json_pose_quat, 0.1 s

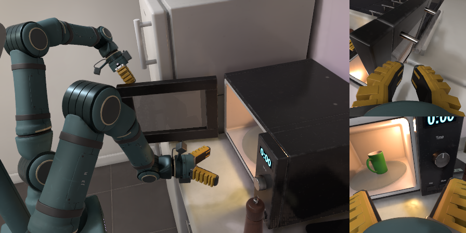R 540 38 162, 96 -25 -11, -25 -97 0, 87. L 407 495 274, 35 -43 -83, 23 90 -37, 16. Camera 252 -584 803, 23 80 -55, 94 -34 -9
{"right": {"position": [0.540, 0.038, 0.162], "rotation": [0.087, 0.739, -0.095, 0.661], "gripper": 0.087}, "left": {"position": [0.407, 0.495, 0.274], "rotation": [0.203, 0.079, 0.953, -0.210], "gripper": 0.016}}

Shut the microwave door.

{"right": {"position": [0.531, 0.022, 0.173], "rotation": [0.091, 0.753, -0.103, 0.644], "gripper": 0.086}, "left": {"position": [0.402, 0.480, 0.274], "rotation": [0.199, 0.078, 0.954, -0.209], "gripper": 0.014}}
